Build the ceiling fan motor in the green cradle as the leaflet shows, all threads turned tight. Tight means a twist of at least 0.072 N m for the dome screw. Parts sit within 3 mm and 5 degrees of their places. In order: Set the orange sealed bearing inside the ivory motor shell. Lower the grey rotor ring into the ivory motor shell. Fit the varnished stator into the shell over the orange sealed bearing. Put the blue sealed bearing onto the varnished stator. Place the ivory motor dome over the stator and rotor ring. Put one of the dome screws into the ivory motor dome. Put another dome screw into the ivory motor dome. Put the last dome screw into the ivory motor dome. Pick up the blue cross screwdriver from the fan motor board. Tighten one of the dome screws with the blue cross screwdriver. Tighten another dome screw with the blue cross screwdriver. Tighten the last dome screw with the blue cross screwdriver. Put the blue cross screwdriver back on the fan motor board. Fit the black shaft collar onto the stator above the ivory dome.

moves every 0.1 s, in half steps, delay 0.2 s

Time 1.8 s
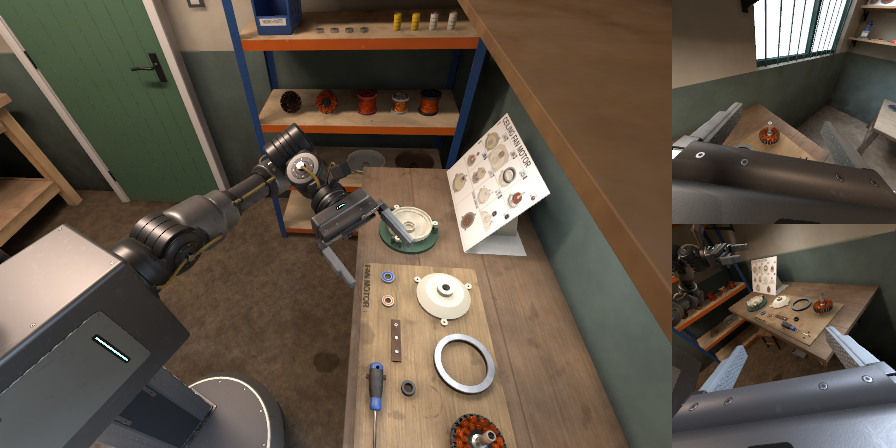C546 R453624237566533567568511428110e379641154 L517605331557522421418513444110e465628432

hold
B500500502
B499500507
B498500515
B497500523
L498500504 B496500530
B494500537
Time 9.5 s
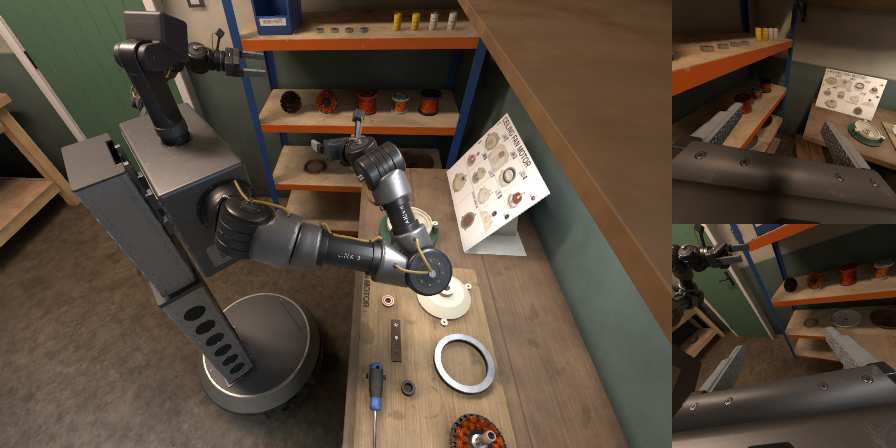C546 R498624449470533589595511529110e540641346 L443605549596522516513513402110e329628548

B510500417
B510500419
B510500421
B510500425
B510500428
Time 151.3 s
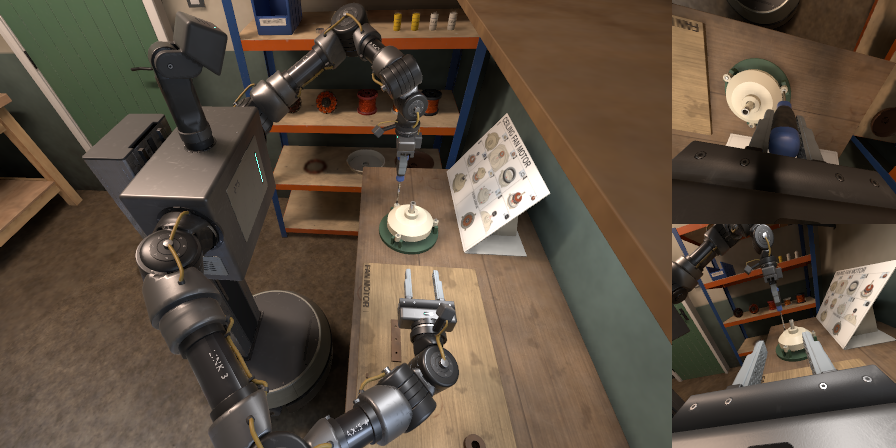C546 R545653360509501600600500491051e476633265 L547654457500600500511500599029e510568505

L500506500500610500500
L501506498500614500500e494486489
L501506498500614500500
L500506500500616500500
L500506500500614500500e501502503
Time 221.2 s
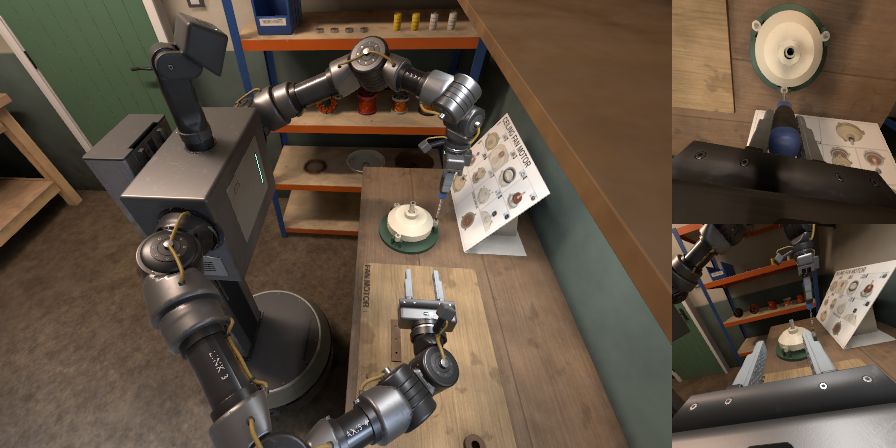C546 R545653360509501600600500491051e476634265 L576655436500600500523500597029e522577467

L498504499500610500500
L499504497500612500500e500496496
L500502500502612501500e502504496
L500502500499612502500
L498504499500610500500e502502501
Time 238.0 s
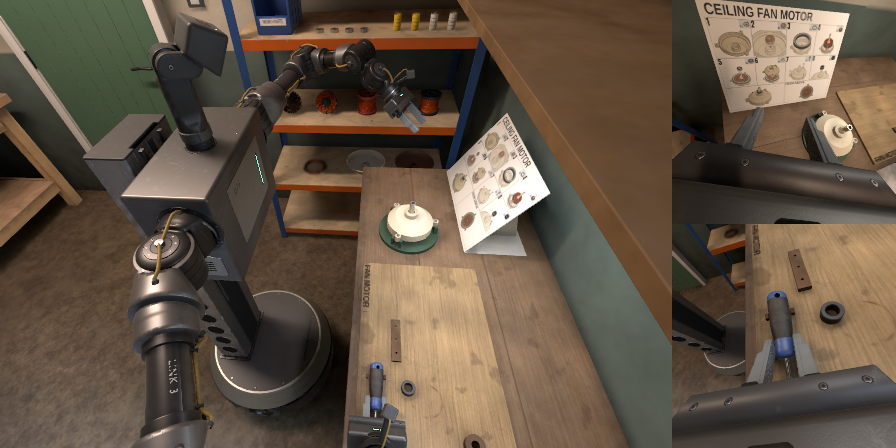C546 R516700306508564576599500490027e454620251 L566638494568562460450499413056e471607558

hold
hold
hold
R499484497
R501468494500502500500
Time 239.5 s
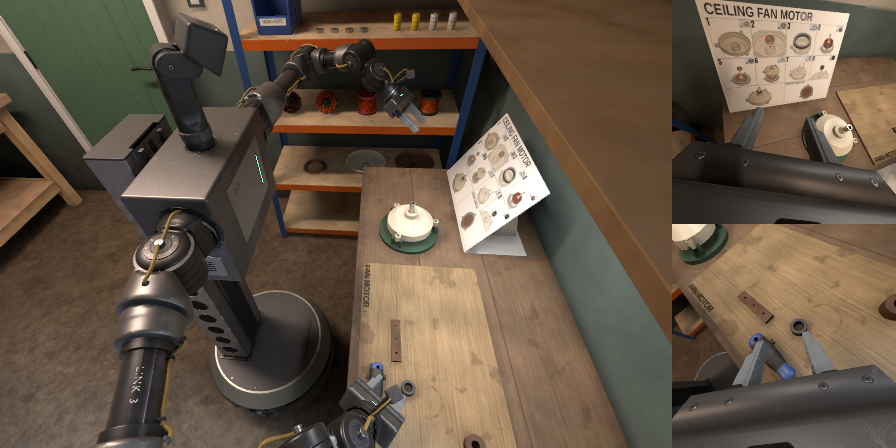C546 R525688309551570550567504426051e437618247 L566638494568562460450499413056e471607558

R518504508496562505500e546494509
R518506508496562505500e566494513
R519508506495562507500e593492527
R517514507495560507500e617486542
R517514507496556505500e634478554
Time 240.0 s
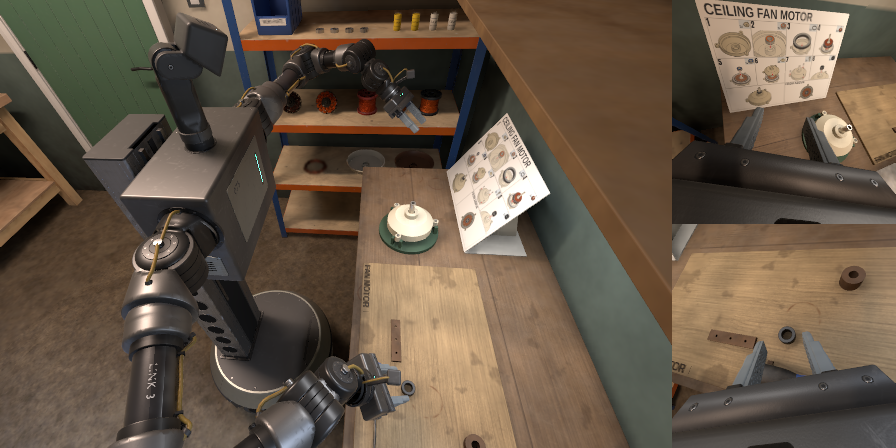C546 R530689311566574514517503402051e450617250 L566638493568562460450499413056e471607558

R516516509496552505500
R512514507496540505500
R510510502495528502500
R505506498497516503500
hold
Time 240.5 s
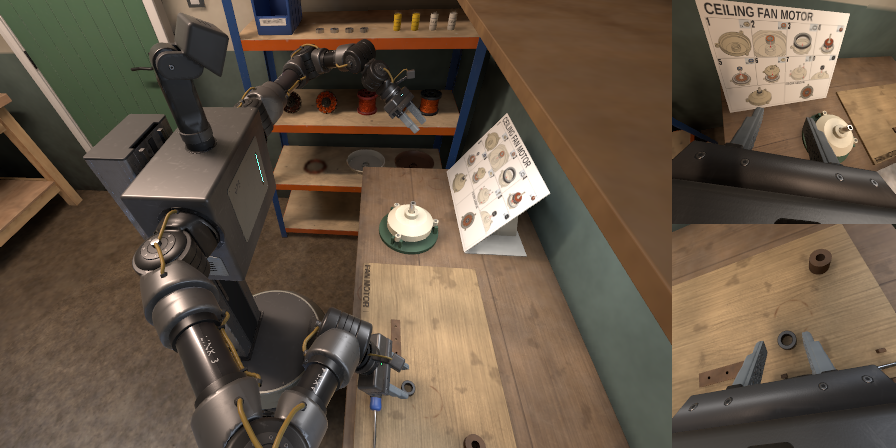C546 R534692313564576486478501402051e481612266 L566639494568562460450499413056e471607558

hold
hold
hold
hold
hold
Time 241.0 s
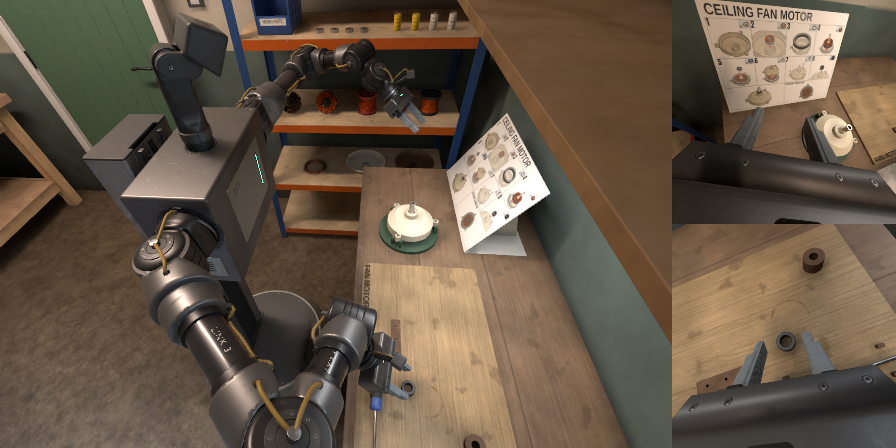C546 R534693312563576484475500403051e483611268 L566638494568562460450499413056e471607558

hold
R498502499
hold
hold
R500500500
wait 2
R505506498
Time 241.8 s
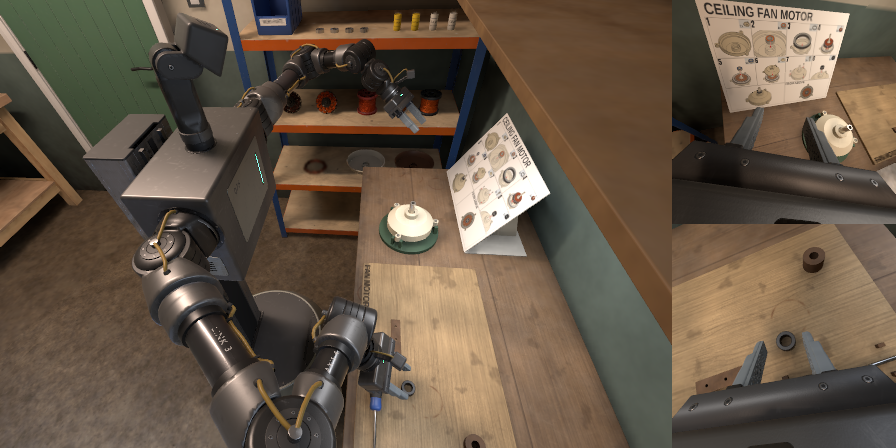C546 R534693312563576484475500403051e483611268 L566638494568562460450499413056e471607558

R512516497
R515524496501500498500
R518530495
R515526496
R508520497
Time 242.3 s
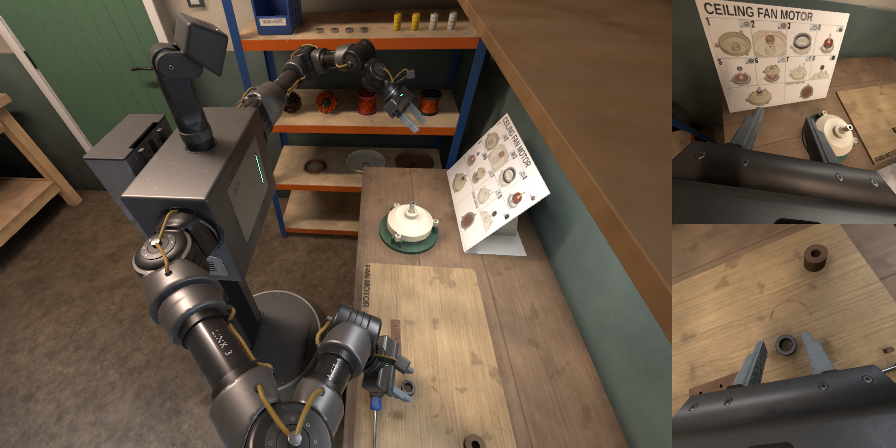C546 R537698312563576484475500403051e482615267 L566638494568562460450499413056e471607558

R503510499
R500504500
hold
R500500500500500500460
R500500500500500500460
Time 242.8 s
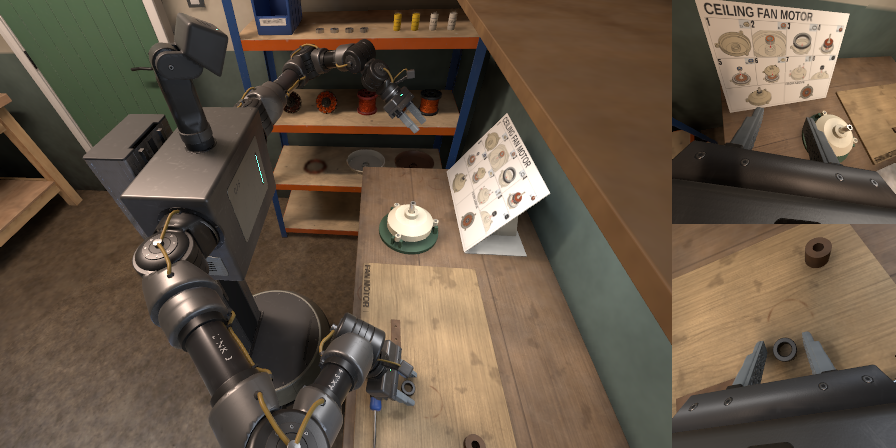C546 R538700311563576484475500403051e481618266 L566638494568562460450499413056e471607558

R500500500500500500460
R500500500500500500465
hold
hold
R500490504
R501480513
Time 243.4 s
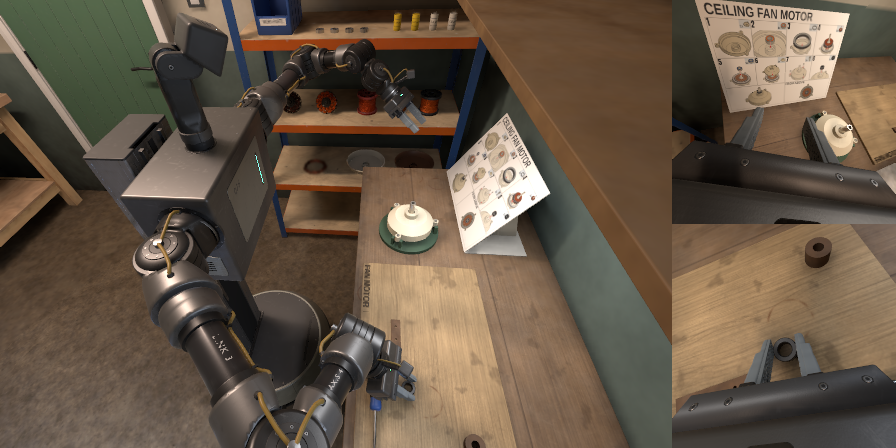C546 R538700311563576484475500403031e481618266 L566638494568562460450499413056e471607558

R506466537500496500500
R510456563500494500500
R514452587499490502500e583444584
R518454599497488501500e586426607
R517456606498488499500e576428612
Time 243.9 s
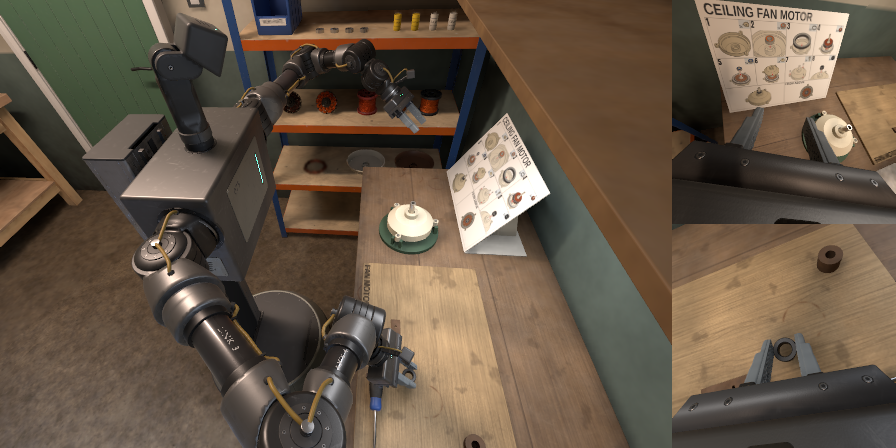C546 R539693321564576487479501402031e492610277 L566638493568562460450499413056e471607558

R516460608500486500500e561432611
R515462611500484500500e549436613
R518464610500482500500e537448601
R517468612500482500500
R518468610500482500500
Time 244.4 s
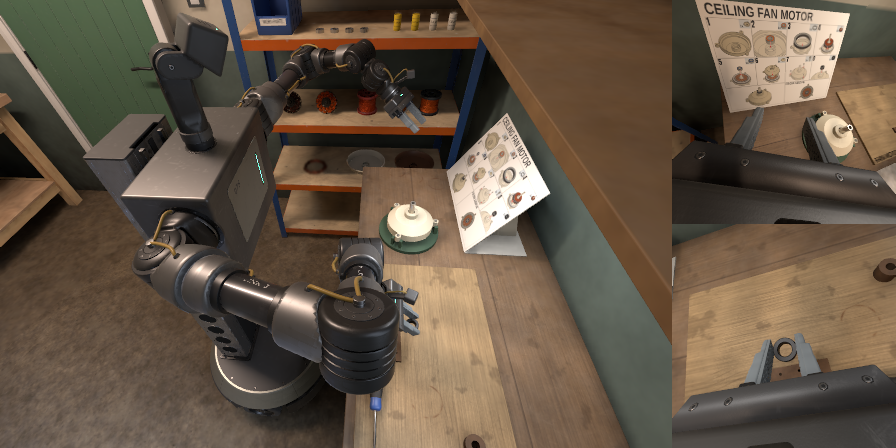C546 R544682348565576494491500400031e508593306 L566638494568562460450499413056e471607558

R516470609502482501500
R517468612502480501500
R517470612500480500500e509482569
R517470612500480500500
R516472614500480500500
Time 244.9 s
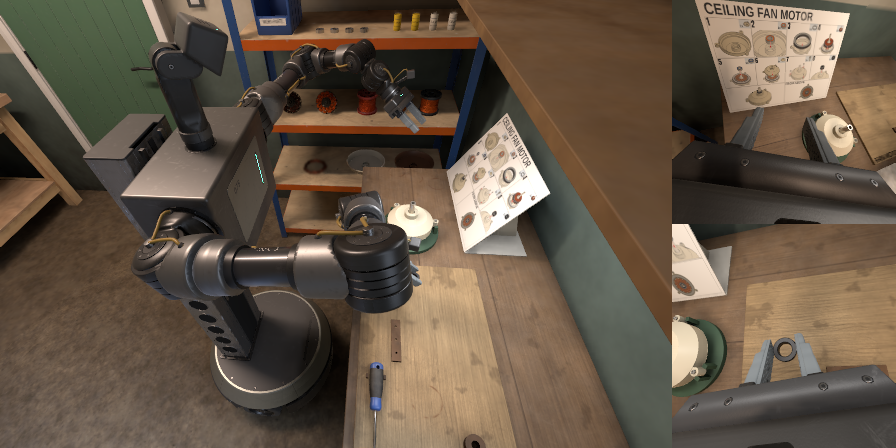C546 R548674377565576505508500400031e512588325 L566638494568562460450499413056e471607558

R517474612500482500500
R515476611503484499500
R515478611503484499500e499496572
R516480614501484498500e499508572
R516482614500484500500
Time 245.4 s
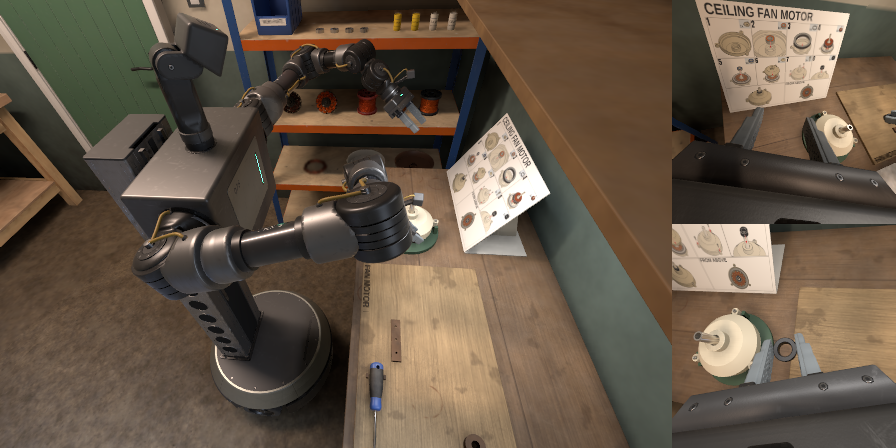C546 R553668407563576515524500403031e513587344 L566638494568562460450499413056e471607558

R515488605500488500500
R516492599501490498500
R511504575501492498500
R506512551
R503516523
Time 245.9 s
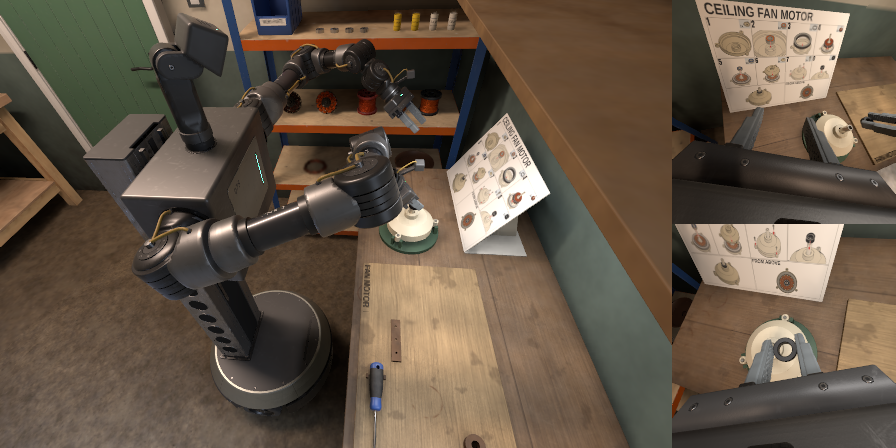C546 R557665434561576522535500406031e511590363 L566638494568562460450499413056e471607558

R502514505
R501508498
hold
hold
R500500500
